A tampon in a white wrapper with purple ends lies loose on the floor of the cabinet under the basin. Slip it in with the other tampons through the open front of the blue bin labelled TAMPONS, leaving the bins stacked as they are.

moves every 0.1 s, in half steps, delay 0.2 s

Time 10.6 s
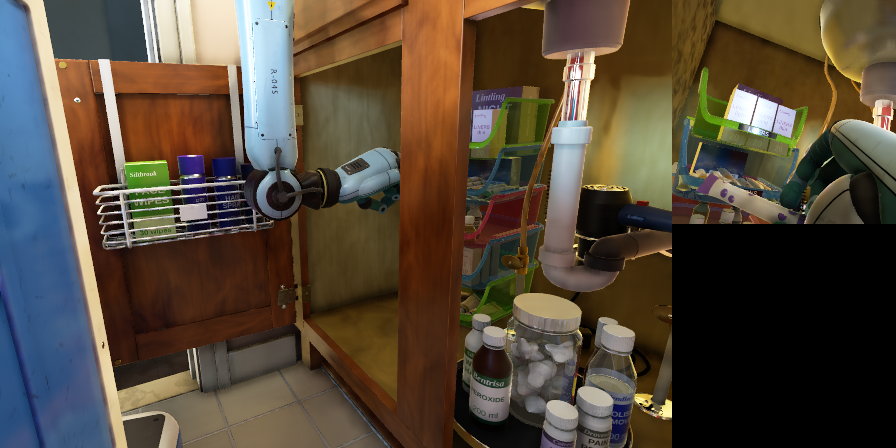C514 R529531433565554553563423501006t521537628i521570630m508552580r488550571l475548565e465417393

hold
hold
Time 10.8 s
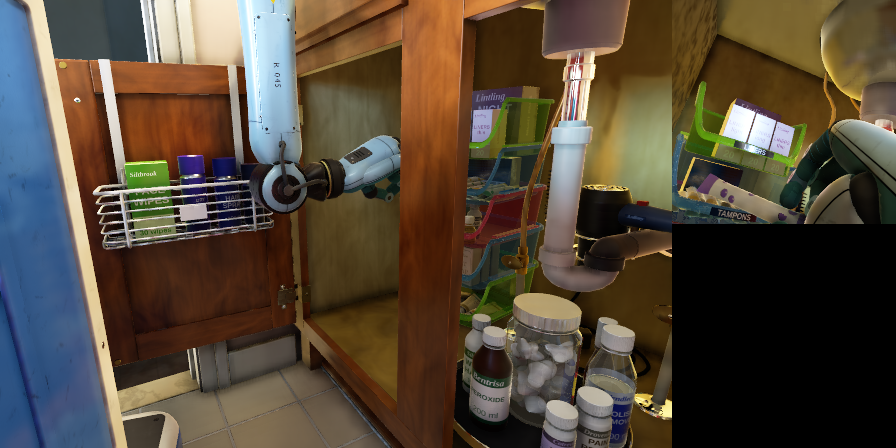C514 R530527433568551552559420501006t521537628i521570630m508552580r488550571l475548565e465416393

R500498500
hold
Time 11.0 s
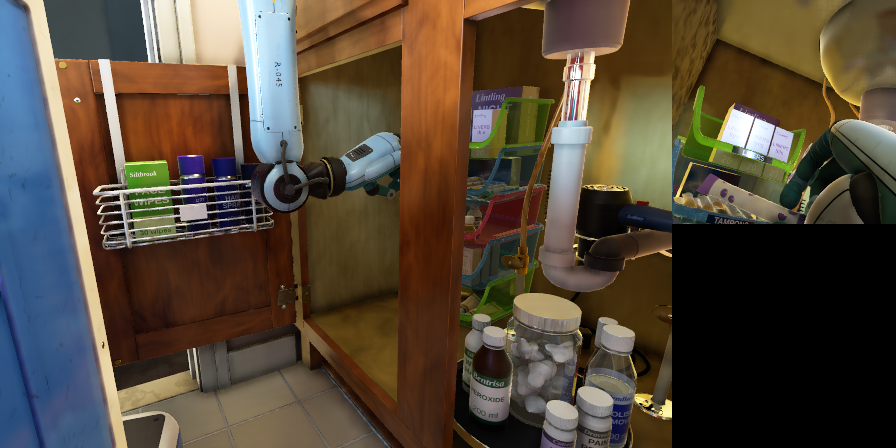C514 R531527433569550552558419501006t521537628i521570630m508552580r488550571l475548565e465416393

hold
Re490502493
Re476504485
Re465506477
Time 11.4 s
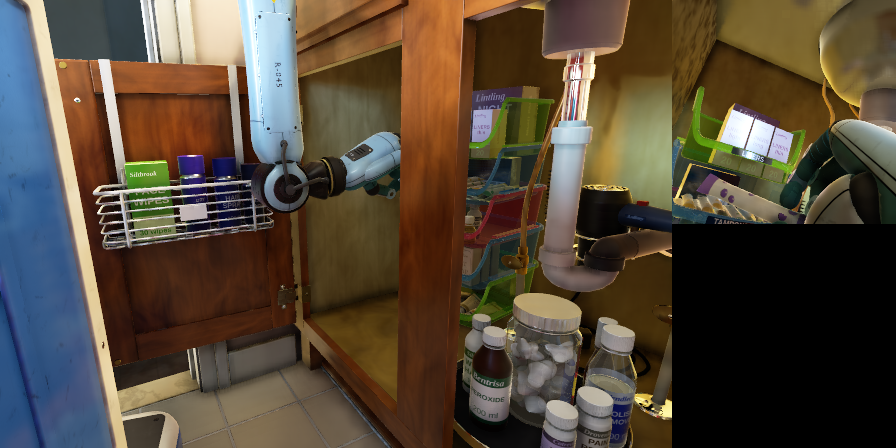C514 R531527433569550552558419501006t521537628i521570630m508552580r488550571l475548565e465416393

Re459508473
Re457508473
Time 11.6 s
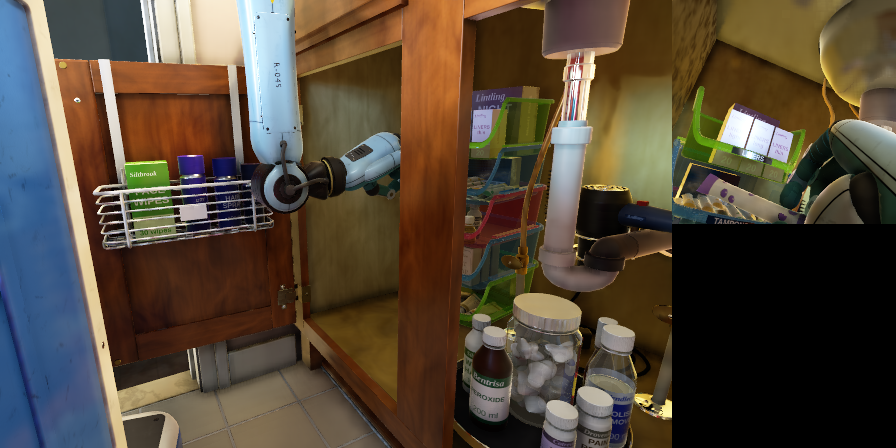C514 R531527433569550552558419501006t521537628i521570630m508552580r488550571l475548565e462417391

Re455510471
Re453512471
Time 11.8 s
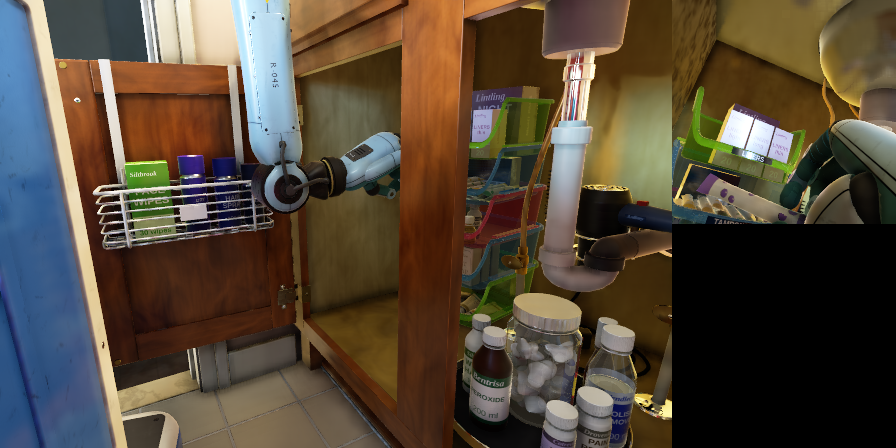C514 R531527433569550552558419501006t521537628i521570630m508552580r488550571l475548565e459418389

Re451514469
Re451514469
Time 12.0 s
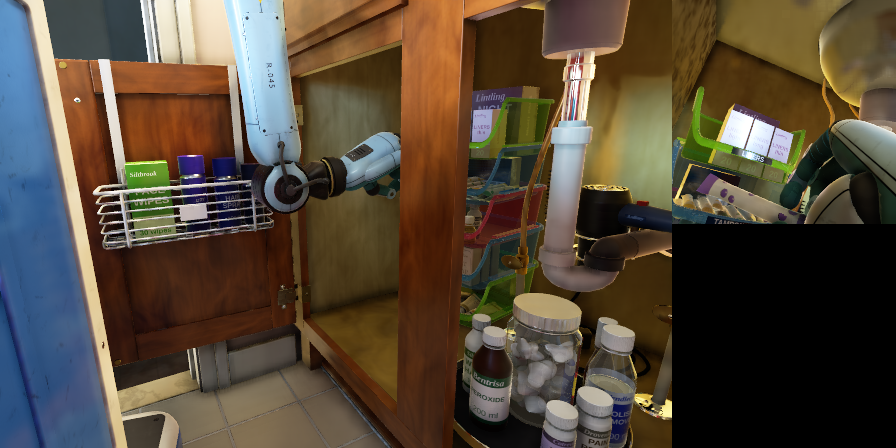C514 R531527433569550552558419501006t521537628i521570630m508552580r488550571l475548565e455418386

Re450516467
Re455516471
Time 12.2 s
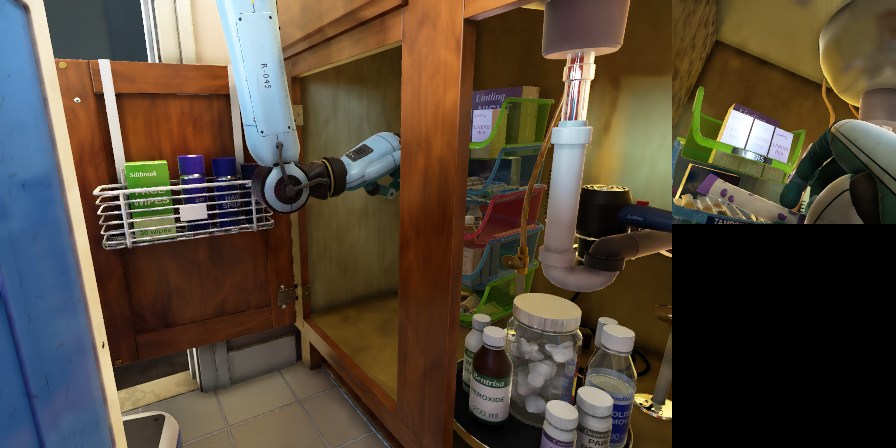C514 R531527433569550552558419501006t521537628i521570630m508552580r488550571l475548565e451420384

hold
hold
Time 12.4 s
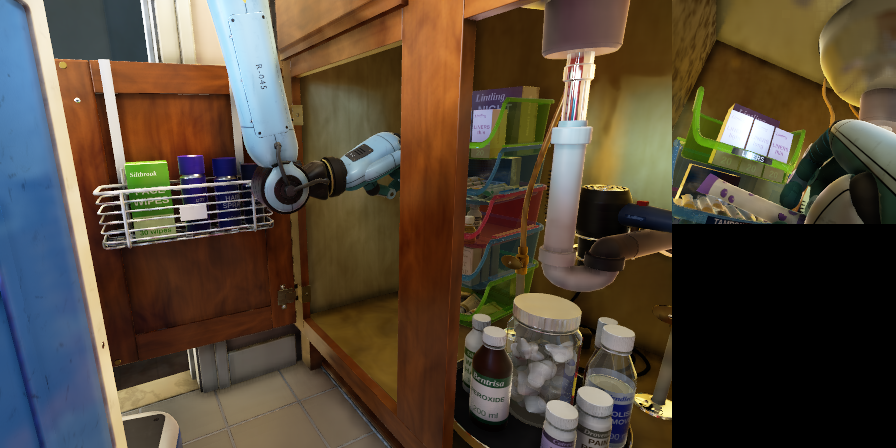C514 R531527433569550552558419501006t521537628i521570630m508552580r488550571l475548565e447421382

hold
hold
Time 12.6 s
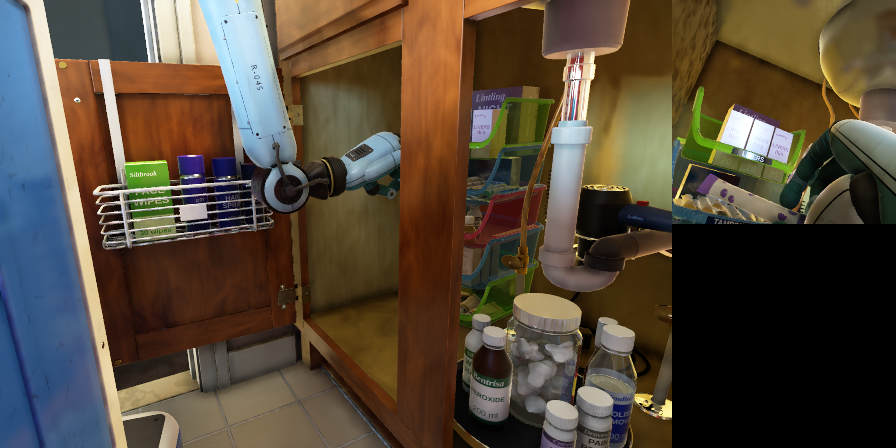C514 R531527433569550552558419501006t521537628i521570630m508552580r488550571l475548565e446421380

hold
R510500500497506500500
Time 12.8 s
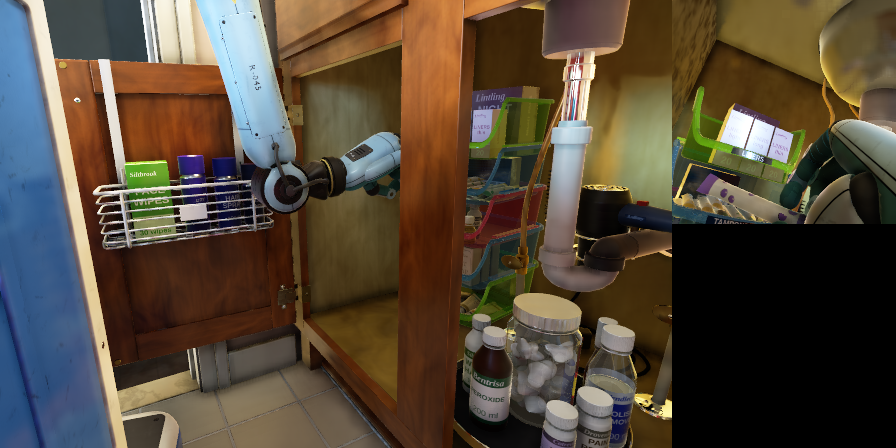C514 R531527433569550552558419501006t521537628i521570630m508552580r488550571l475548565e445421380

R524500499497514500500
R542500503494526499500
R556500505493534500500
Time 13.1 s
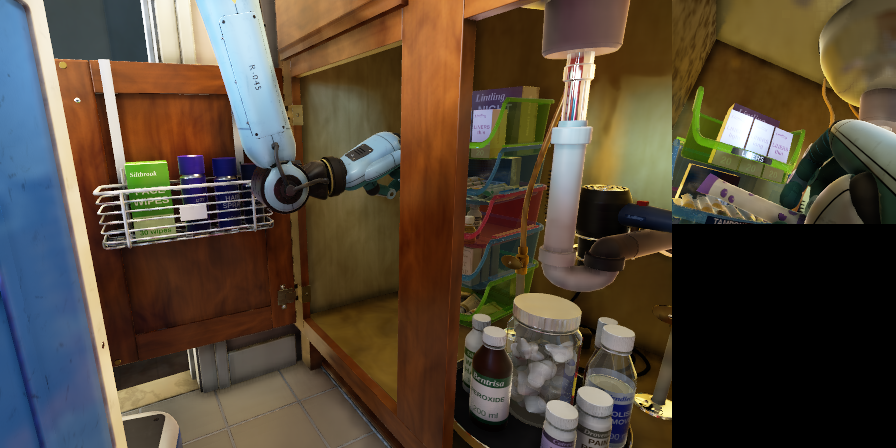C514 R531527433570550551558419500006t521537628i521570630m508552580r488550571l475548565e445422381

R568500511491540502500
R575502516490544503500
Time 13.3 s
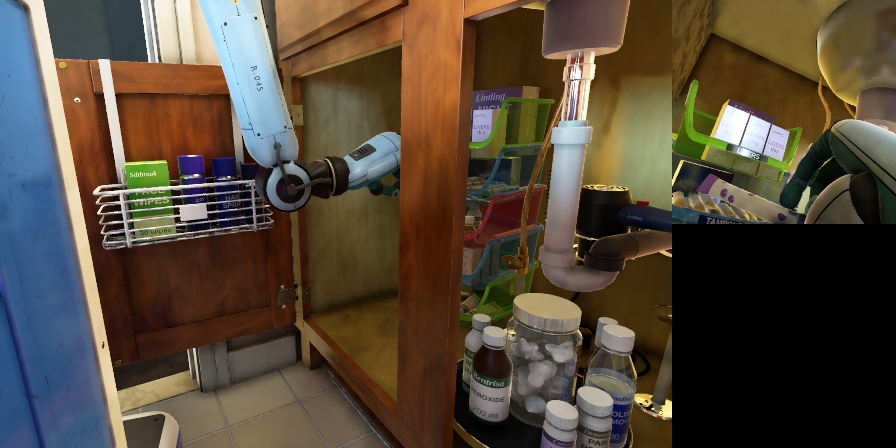C514 R535527433573551545558419497006t521537628i521570630m508552580r488550571l475548565e446422384

R576502530491542504500
R573506540491540504500
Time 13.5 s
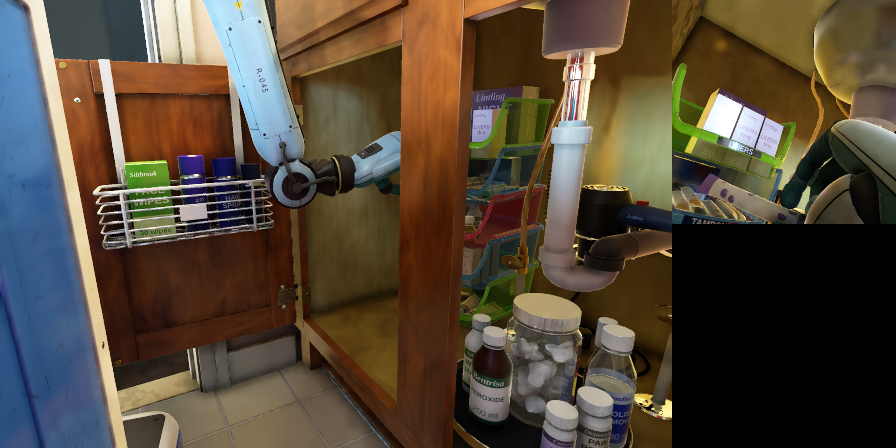C514 R541527433577552536558419493006t521537628i521570630m508552580r488550571l475548565e446423387

R561510547494536502500
R547516549494534499500
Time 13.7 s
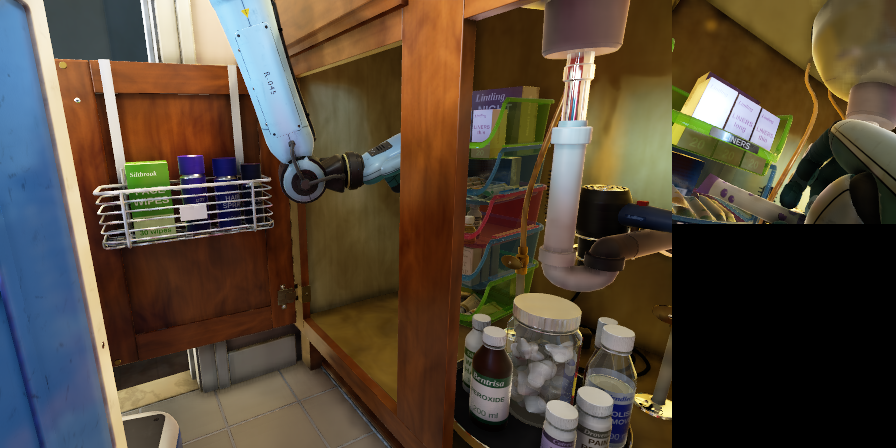C514 R547527435581554525558419488006t521537628i521570630m508552580r488550571l475548565e447426392

R530520543496530495500
R515522536497526492500
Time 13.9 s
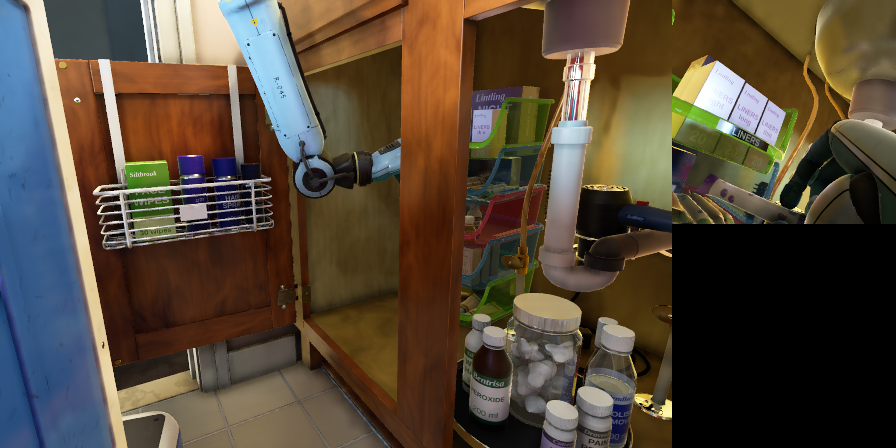C514 R553528438582554517557419484006t521537628i521570630m508552580r488550571l475548565e447429397

R505520526497520492500
R500516520498514494500
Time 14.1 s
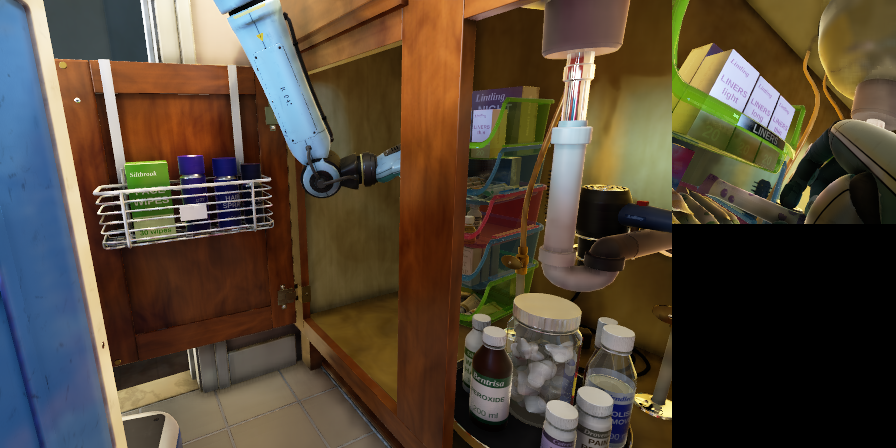C514 R555530442584553509554418480006t521537628i521570630m508552580r488550571l475548565e447434401

R500510510499508496500
R499504506
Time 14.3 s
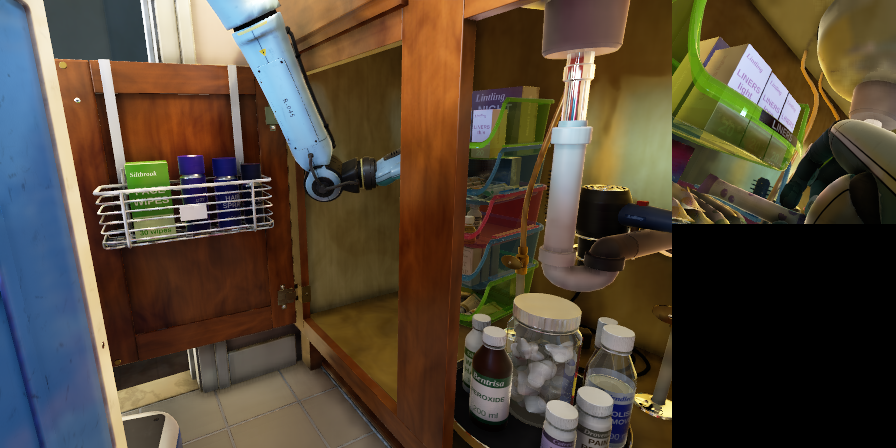C514 R556531444586552504551417478006t521537628i521570630m508552580r488550571l475548565e447438403

hold
hold
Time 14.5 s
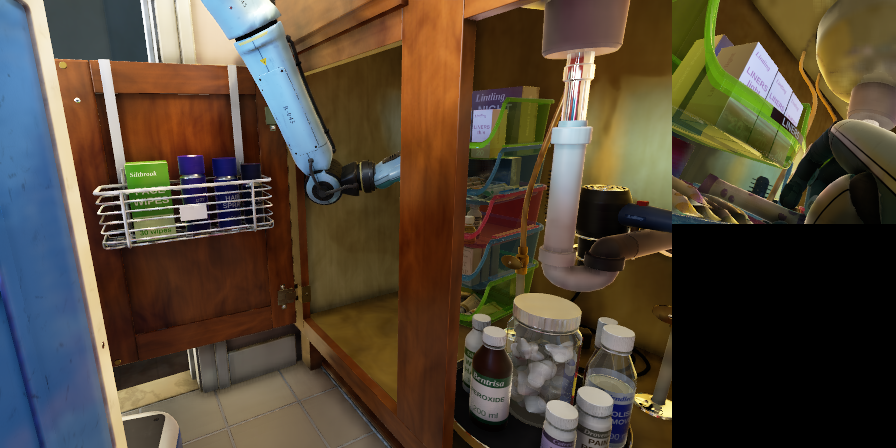C514 R556532444586551502550416477006t521537628i521570630m508552580r488550571l475548565e447440404

hold
Rt500502499i500498499
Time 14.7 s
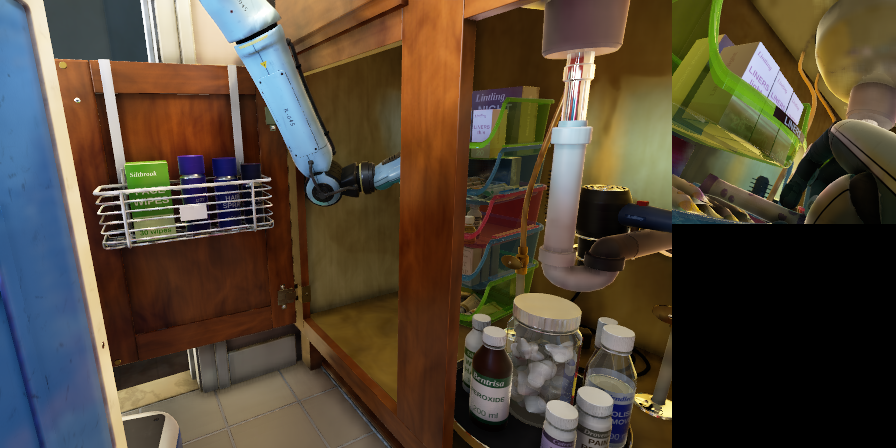C514 R556532444586550502549416477006t521537628i521570630m508552580r488550571l475548565e447440404

Rt500501500i500499500
Rt500499500i500501500
hold
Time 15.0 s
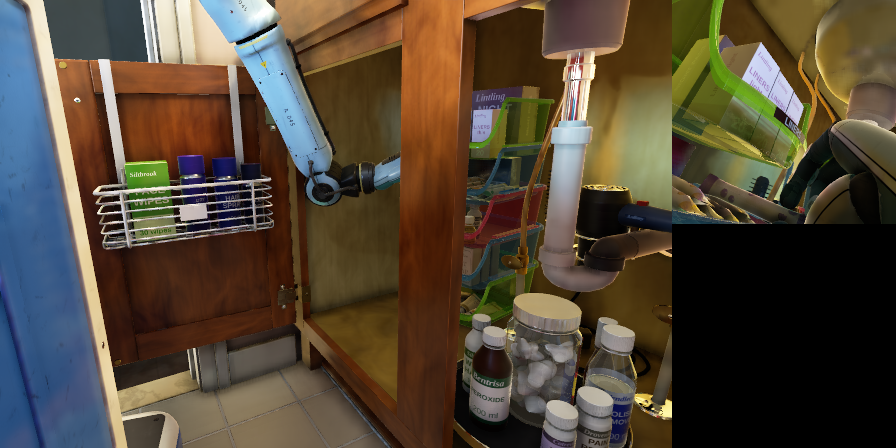C514 R555532445586550502549416477006t521537628i521570630m508552580r488550571l475548565e447440404

Rt500499500i500501500
Rt500498500i500501500
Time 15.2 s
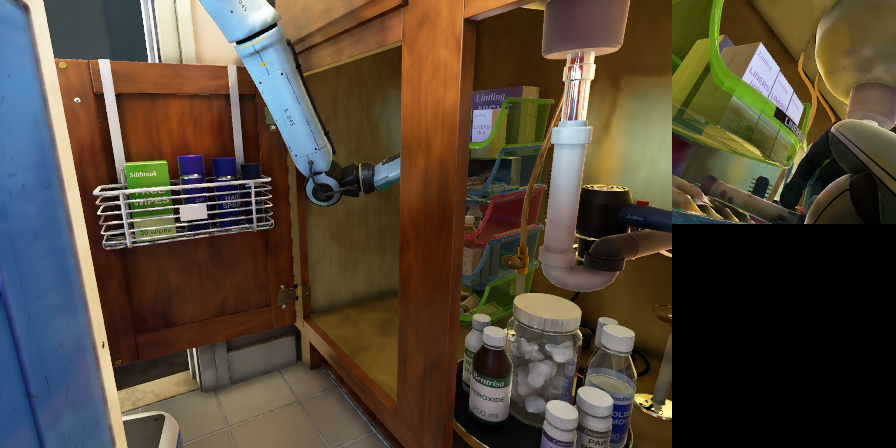C514 R555532445586550502549416477007t521536628i521571630m508552580r488550571l475548565e447440404

Rt500497500i499505500m500500502r500499502l500499502
Rt499495500i499508499r500500502
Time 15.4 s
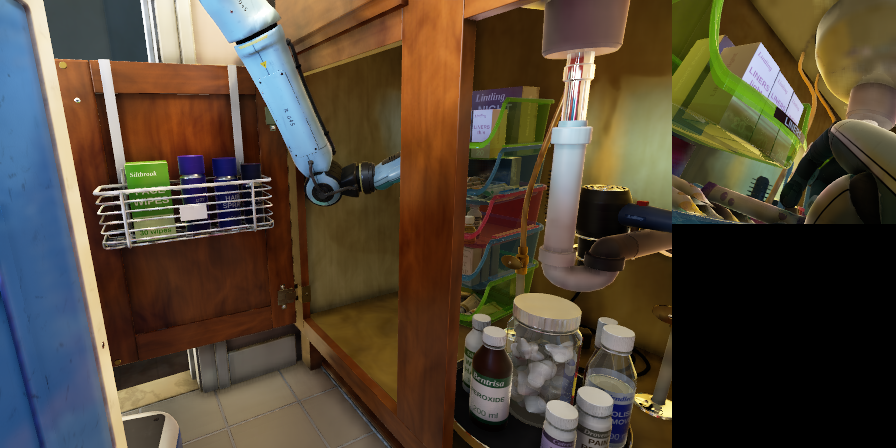C514 R555532444586550502549416477008t521536628i521571630m508552580r488550571l475548565e447440404

Rt499497500i499507500m500500503r500500502
Rt500499500m500499506r500500502l500500502
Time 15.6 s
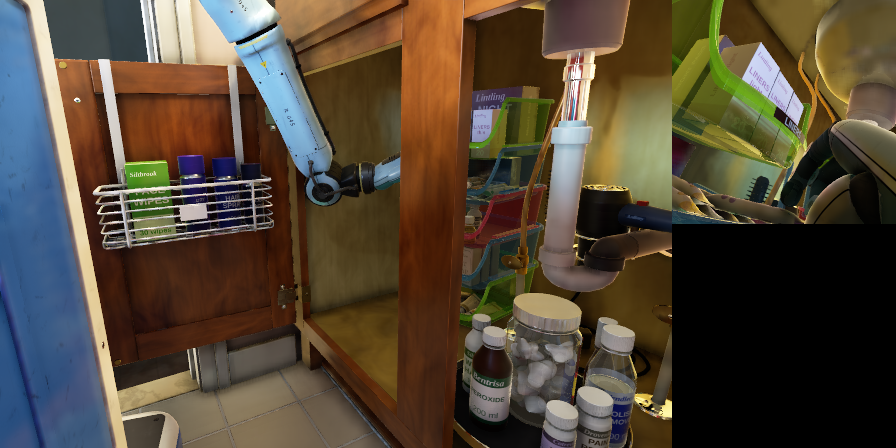C514 R555532444586550502549416477012t521534628i521575630m508552582r488549573l474548566e447440404

Rt500501500i500501500r500500502l500500502
Rm500500504r500500502l500500502
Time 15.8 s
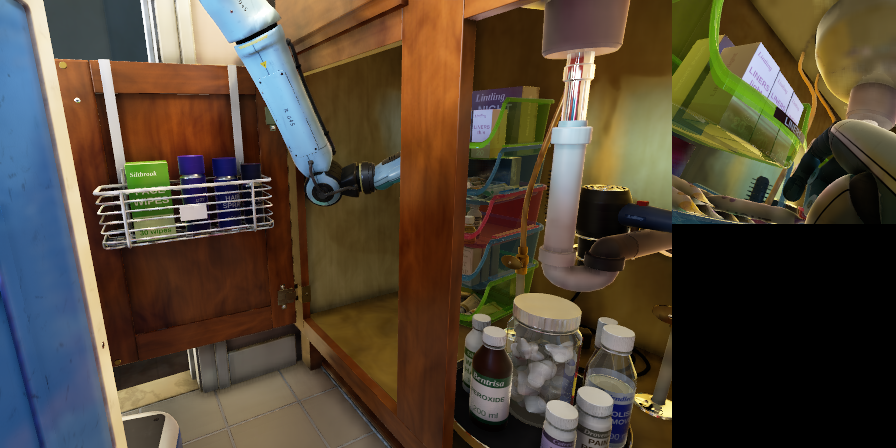C514 R555532444586550502549416477016t520532628i520579630m508552584r488549574l474547567e447440404

Rr500500502l500500502
Rr500500502
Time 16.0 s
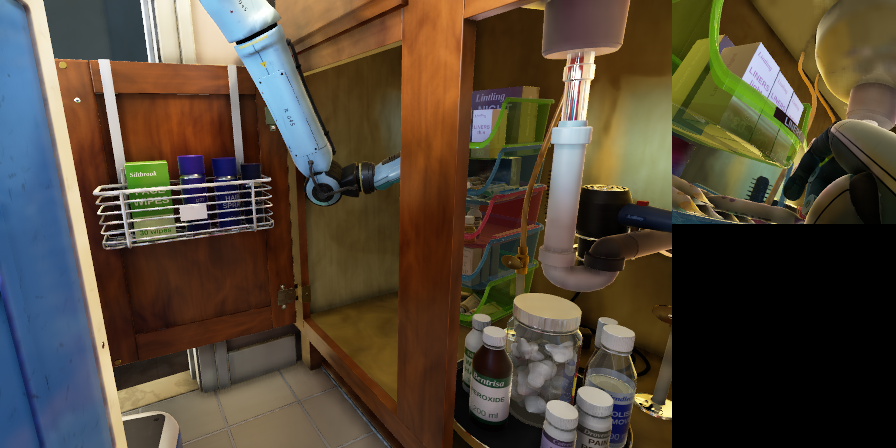C514 R555532444586550502549416477015t521533628i521579629m508552588r488549576l474547569e447440404

Rl501500501
R500498497500496503500r500499501l501499501
R498496494500492507500r500499501
R494492489500486513500r500499501
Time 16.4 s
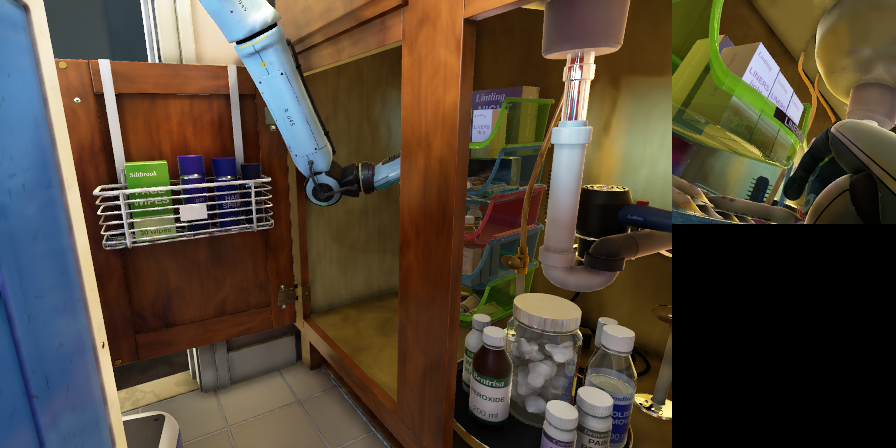C514 R555532444586550502549416477015t521533628i521579629m508552588r488549577l474547570e447439404

R488490487500480517500
R480492480499472518500
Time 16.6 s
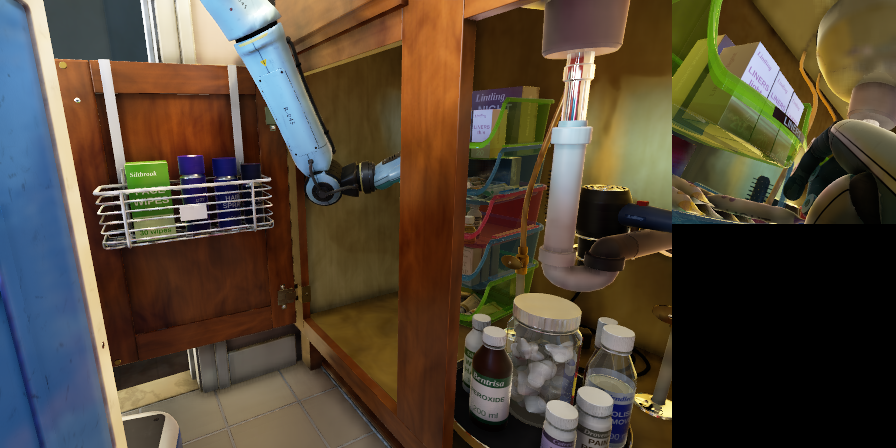C514 R555532444585552504552417478015t521533628i521579629m508552588r488548578l475546571e447437403

R469496476496466518500
R454506472493462510500
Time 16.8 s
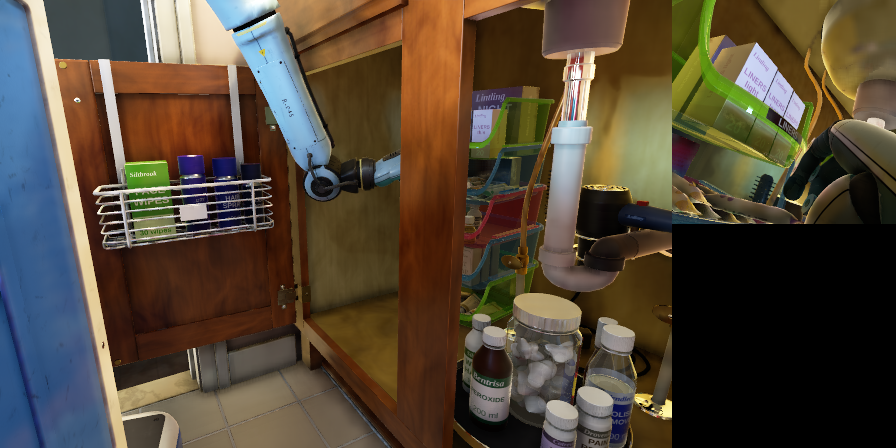C514 R554531443582556509557420481015t521533628i521579629m508552588r488548578l475546571e447431400

R441514469490460503500
R435526467486458495500
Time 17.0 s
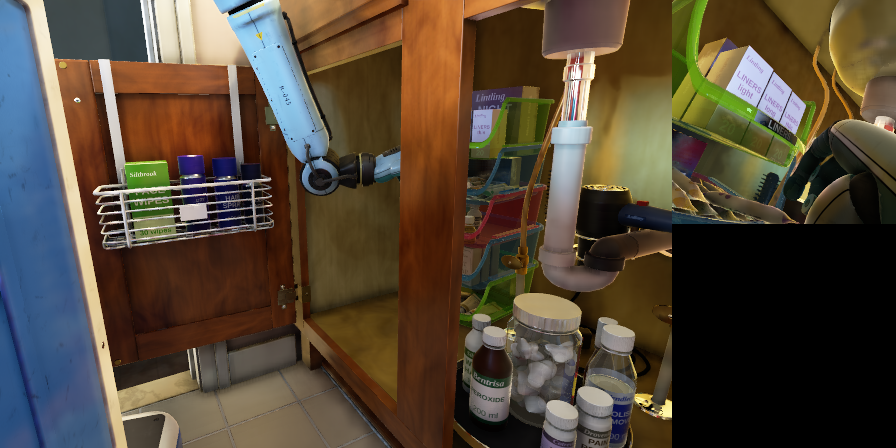C514 R552531442578560516562422488015t521533628i521579629m508552588r488548578l475546571e447426396

R435534464484458489500
R439542463483460488500
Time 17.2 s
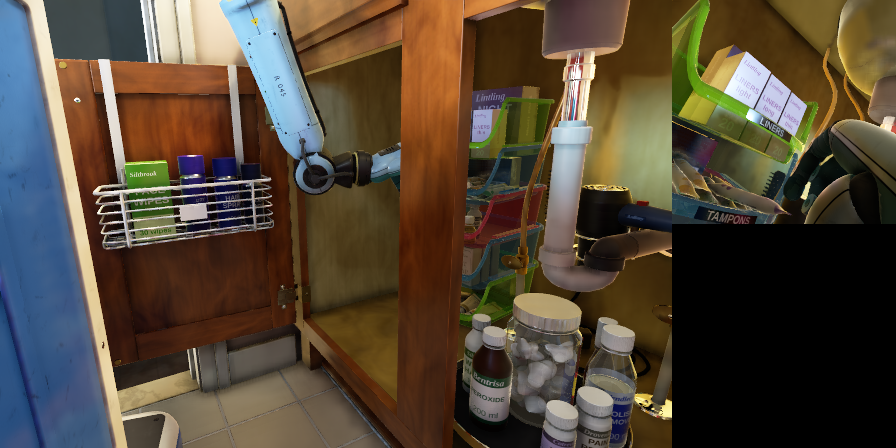C514 R547532440576561522563422497015t521533628i521579629m508552588r488548578l475546571e447425392

R447548463483464488500
R459546469486468491500
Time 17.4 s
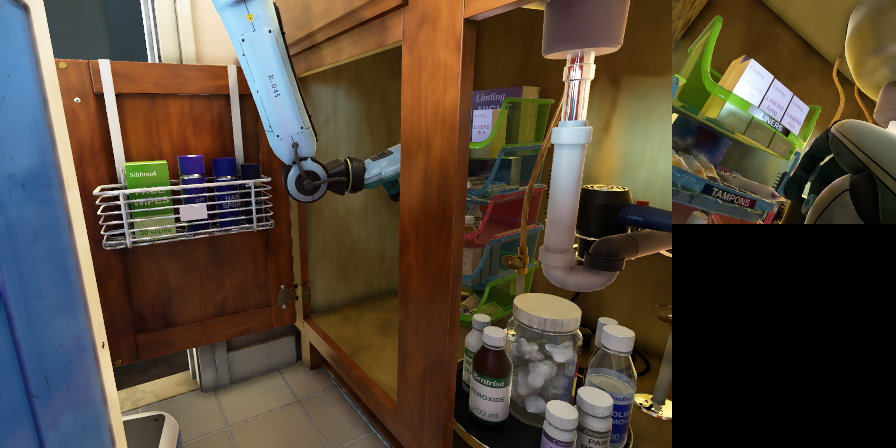C514 R542535437575560528560421508015t521533628i521579629m508552588r488548578l475546571e447426388

R468540474488476494500
R480526483492484496500
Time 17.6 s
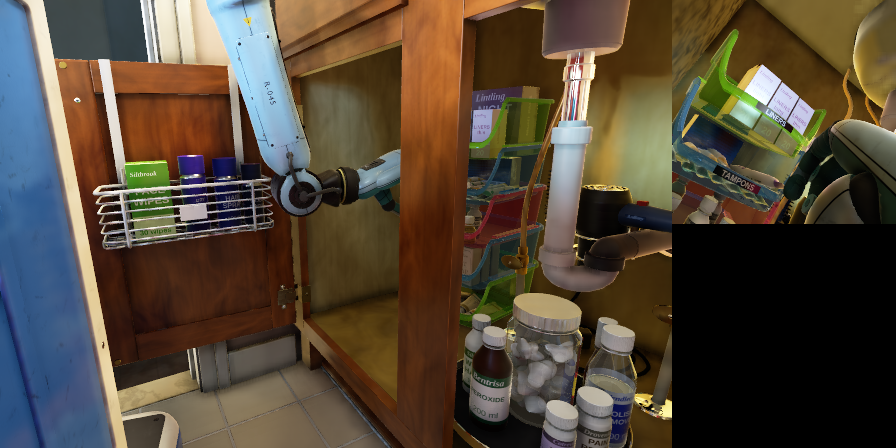C514 R537539434574559532557419518015t521533628i521579629m508552588r488548578l475546571e449429384

hold
hold
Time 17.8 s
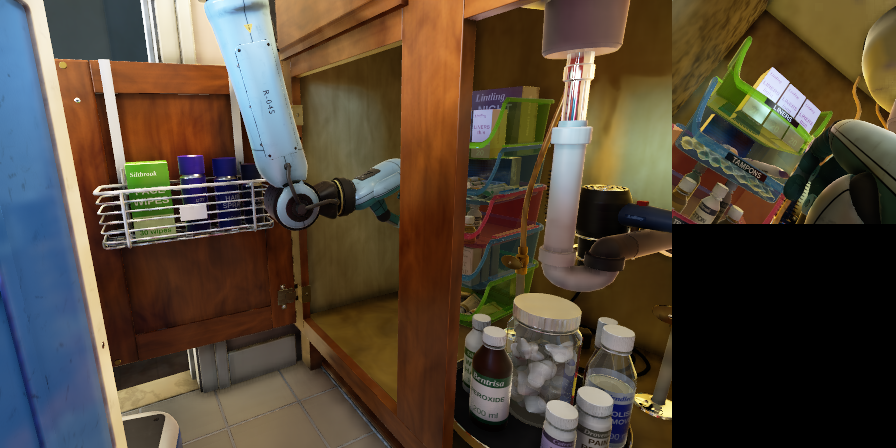C514 R535542432573559535554419524015t521533628i521579629m508552588r488548578l475546571e450430382

hold
hold
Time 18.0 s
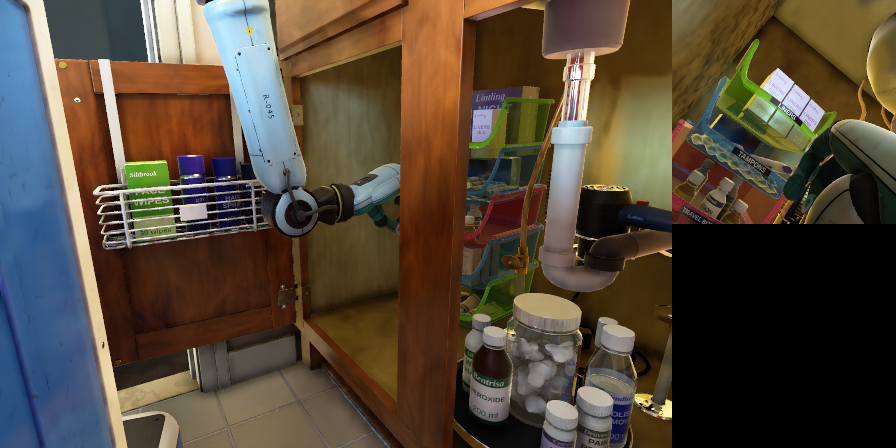C514 R534543432572559536553419526015t521533628i521579629m508552588r488548578l475546571e450431382

hold
Rt500497505i499504507m500500505r500499502
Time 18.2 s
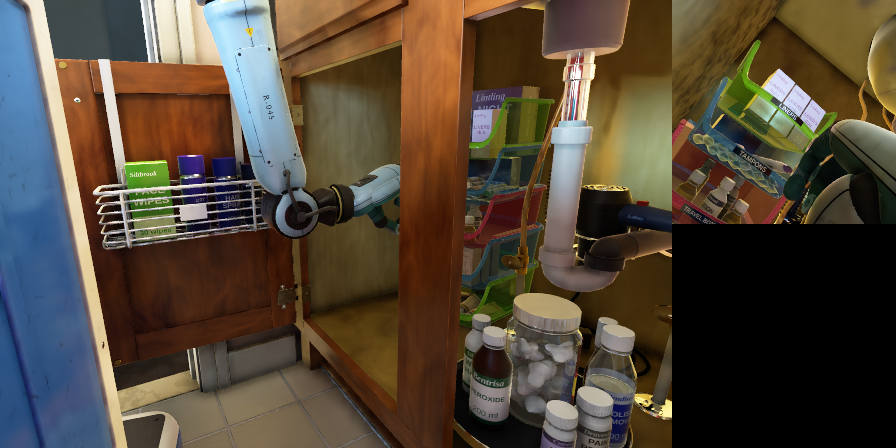C514 R534543432572559536553419526015t521533628i521579629m508552588r488548578l475546571e450431382

Rt500485515i499518517m499503523r500498516l501498506
Rt499469520i502534519m497527550r498513546l501501531
Rt501463514i503535511m497563554r496552563l497528555
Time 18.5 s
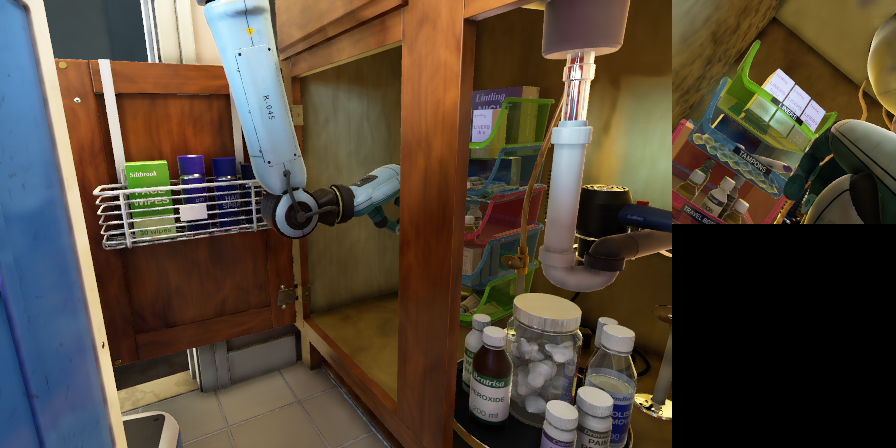C514 R534543432572559536553419526018t521531631i520582634m508552591r488547579l475546571e450431382

Rt500471505i506526502m499561536r497570549l491570547
Rt498485499m500542511r499558521l491573521
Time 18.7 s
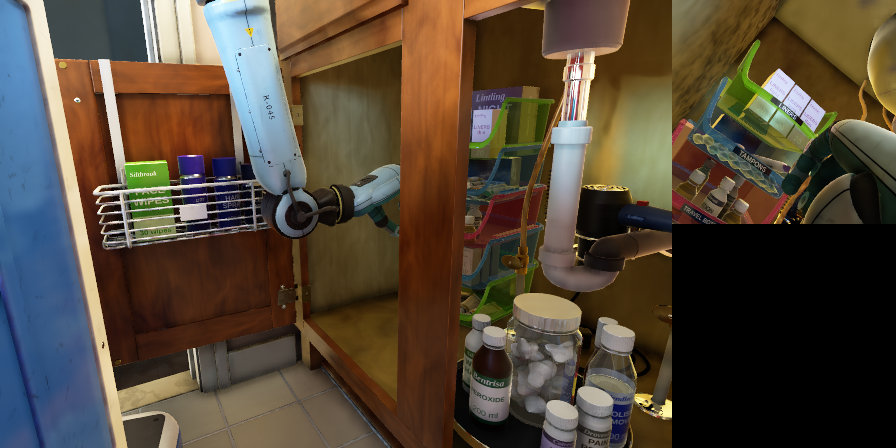C514 R534543432572559536553419526056t520511647i520606649m505563626r487550610l476543590e450431382

Rt497493498m500520500r501527502l496545498
Rm500511500r500515498l499516493
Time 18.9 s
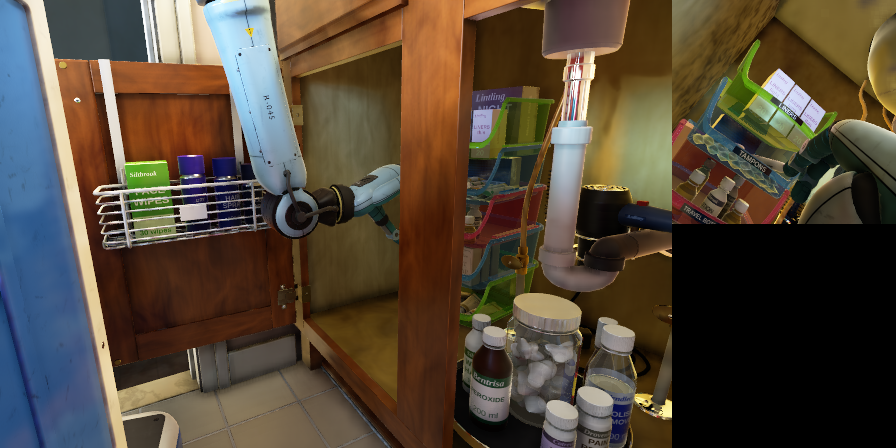C514 R534543432572559536553419526107t521492648i524622649m505611649r485602646l469591631e450431382

Rl500507496
Rm500502500l500505498
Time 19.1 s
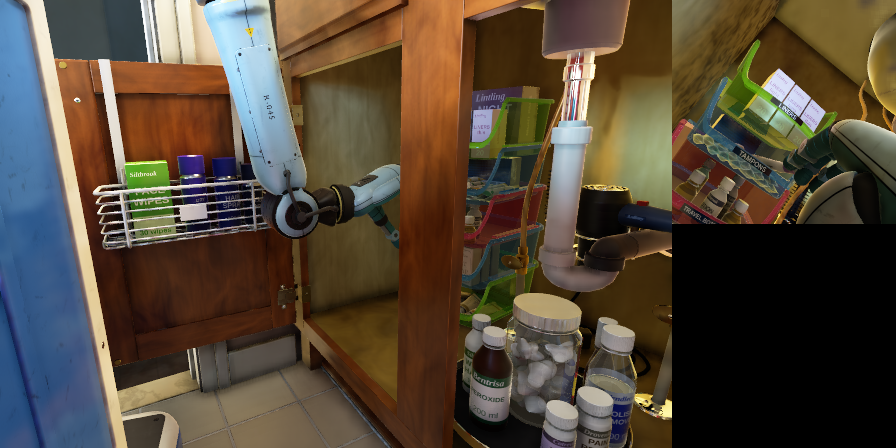C514 R534543432572559536553419526114t519489647i525624648m505621649r485617646l467617626e450431382

Rl500501500
Rl500501500
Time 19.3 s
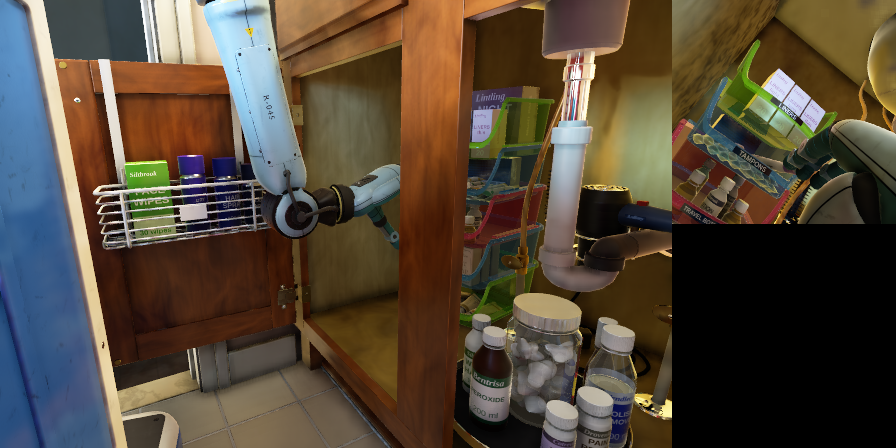C514 R534543432572559536553419526114t518488647i525624648m505625649r485624645l467621623e450431382

hold
hold
